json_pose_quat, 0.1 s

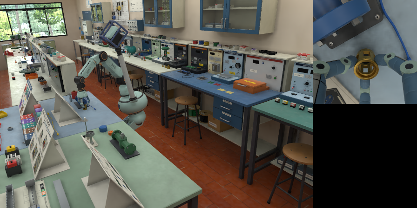R 355 377 899, -1 0 -100, -79 62 1, 33, tips 0 -23 146, 23 13 146, -21 12 146. Base. Camera 17 2607 1723, -14 -92 -37, -98 17 -5
{"arm": {"position": [0.355, 0.377, 0.899], "rotation": [0.004, 0.436, -0.900, -0.002], "gripper": 0.033, "thumb": [0.000, -0.023, 0.146], "index": [0.023, 0.013, 0.146], "middle": [-0.021, 0.012, 0.146]}, "base": [0.000, 0.000, 0.000]}

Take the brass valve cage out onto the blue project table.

{"arm": {"position": [0.354, 0.377, 0.898], "rotation": [0.004, 0.437, -0.900, -0.002], "gripper": 0.038, "thumb": [0.000, -0.026, 0.146], "index": [0.025, 0.015, 0.146], "middle": [-0.024, 0.013, 0.147]}}
